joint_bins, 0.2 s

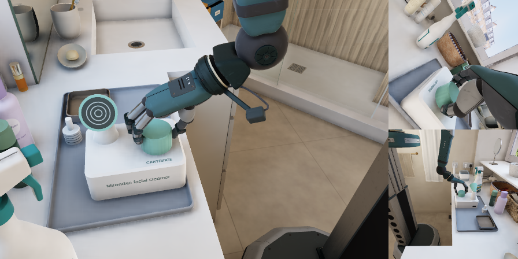R joints 2 79 113 -64 -19, 517 -15 955, 25 -21 -94, 95 23 21, 51, tips 14 15 124, 25 80 125, 6 81 126. Torso joints 976. Base. Camera 498 416 1344, -8 -75 -66, -100 7 4

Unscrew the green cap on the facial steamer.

126 131 127 121 106 95 128 128 128 128 128 128 128 128 128 128 128 128 128
